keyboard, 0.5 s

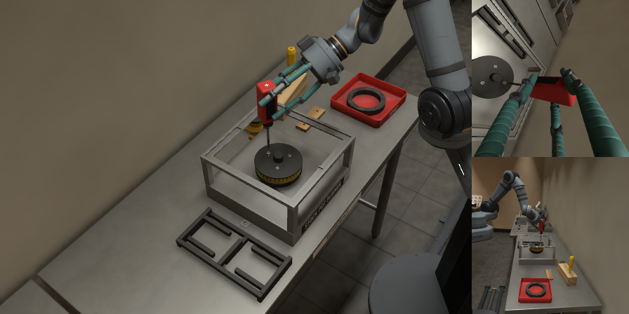R 27 776 926, -81 51 -30, -23 -74 -63, 60. Base. Camera 1087, -5 72 69, 100 7 0

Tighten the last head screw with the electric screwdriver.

> f4 w1 x20
